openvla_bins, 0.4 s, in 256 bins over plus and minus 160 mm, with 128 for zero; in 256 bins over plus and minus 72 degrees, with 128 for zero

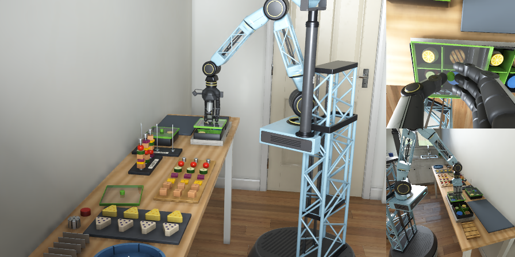R 97 -55 2754, -1 96 26, 19 -26 95, 15, tips 0 -20 175, 30 14 177, 0 19 178, -30 15 177. Base. Camera 1688, 0 -96 -27

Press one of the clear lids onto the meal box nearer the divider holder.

145 105 210 128 127 128 1 128 128 128 128 128 128 128 128 128 128 128 128 128 128 128
